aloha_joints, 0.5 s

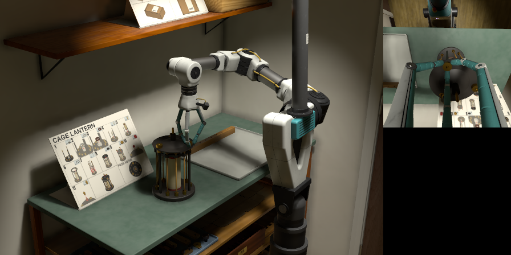R joints 109 18 -87 98 -75 96 -157, 428 62 234, -1 0 -100, 52 85 0, 22, tips 0 -17 199, 16 9 200, -15 9 200. Torso joints 301. Base. Camera -777 1592 1108, 57 -73 -38, -79 -61 0
[1.898, 0.314, -1.516, 1.712, -1.312, 1.667, -2.743, 0.13, 0.000, -0.017, 0.199, 0.016, 0.009, 0.200, -0.015, 0.009, 0.200, 0.301, 0.000, 0.000, 0.000]

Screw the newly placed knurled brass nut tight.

[1.989, 0.324, -1.622, 1.723, -1.241, 1.576, -1.570, 0.02, 0.000, -0.006, 0.196, 0.001, 0.001, 0.195, -0.001, 0.001, 0.195, 0.300, 0.000, 0.000, 0.000]
